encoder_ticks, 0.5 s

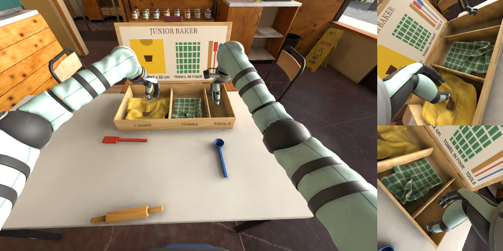R joints 84 17 -15 49 68 -118 55, 682 -114 898, -34 -5 -94, 93 12 -34, 50, tips 13 8 105, 18 71 105, 3 72 105. L joints 85 44 -53 68 92 -82 38, 690 151 906, -8 6 -99, -91 41 10, 23, tips 13 -22 104, 18 -57 105, 4 -58 105. Torso joints 170. Base. Head 0 36. Camera 198 1 1282, 66 0 -75, 0 -100 0
2998,2240,1880,2602,2825,701,2678,50,13,8,105,18,71,105,3,72,105,3016,2547,1443,2822,3091,1116,2482,23,13,-22,104,18,-57,105,4,-58,105,170,0,0,2048,2047,2452

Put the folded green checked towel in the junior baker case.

2981,2249,1889,2638,2836,668,2710,50,13,8,105,18,70,105,3,71,105,3031,2470,1408,2785,2967,1165,2595,24,13,-21,104,18,-58,105,3,-57,105,170,0,0,2048,2047,2454
